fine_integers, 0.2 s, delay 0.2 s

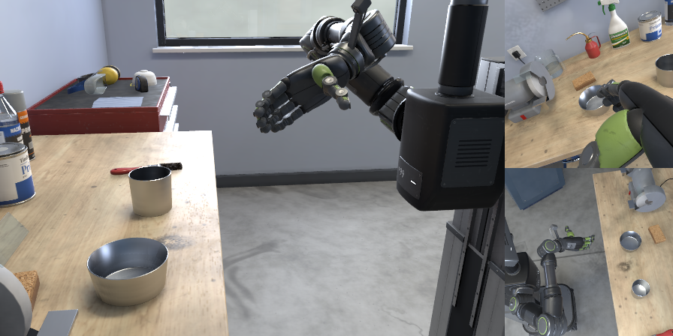R 376 137 273, 23 84 -49, 89 -39 -25, 83, tips 16 -18 107, 25 115 100, 7 117 105, -12 117 100, -33 111 80. Camera 520 796 435, -10 -93 -35, -99 11 0
37627,13673,27339,-19424,-10761,-9137,8350,1590,-1770,10712,2514,11545,10028,664,11708,10521,-1163,11711,10016,-3264,11053,8037

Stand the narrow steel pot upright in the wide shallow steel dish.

43394,4712,25374,-20049,-11349,-9682,8350,1600,-1860,10650,2509,11515,9963,657,11729,10513,-1151,11675,10065,-3283,11022,8081
